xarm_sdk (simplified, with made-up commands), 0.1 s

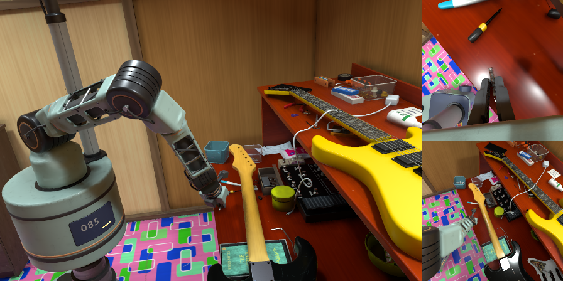R 372 379 -5, -12 47 -87, 97 24 0, 9. Camera 1031 -351 704, -62 67 -41, 76 65 -10
arm.set_servo_cartesian([371.7, 379.1, -4.5, 179.9, -29.0, 104.1])
arm.set_gripper_position(96)

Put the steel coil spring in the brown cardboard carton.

arm.set_servo_cartesian([370.6, 380.1, -6.0, 179.9, -29.0, 104.2])
arm.set_gripper_position(2)
